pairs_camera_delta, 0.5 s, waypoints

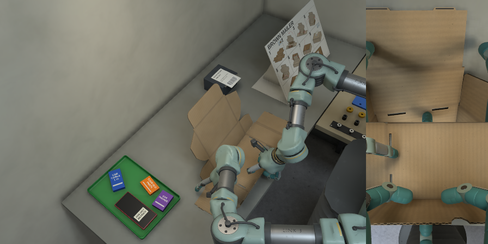R 283 175 1315, -26 39 88, 90 -24 37, 39, tips 0 -29 132, 24 15 132, -22 11 131. L 136 261 1311, -6 62 78, -99 -14 3, 142, tips 0 82 147, 73 -41 146, -73 -41 146. Base. Camera 1208, -8 -63 -77

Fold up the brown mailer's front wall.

R: position x=-6 y=-28 z=+25 rotation rx=-2.0 ry=+1.9 rz=-1.3 grip=-1 index index_x=+0 index_y=+0 index_z=+0 middle middle_x=+2 middle_y=+1 middle_z=+1 | L: position x=+2 y=+11 z=+9 rotation rx=-0.5 ry=-1.6 rz=+0.8 grip=-7 thumb thumb_x=+0 thumb_y=+0 thumb_z=+0 index index_x=-11 index_y=-1 index_z=+3 middle middle_x=+10 middle_y=+3 middle_z=+4 | base forward=+0 left=+0 turn_left=+0.0
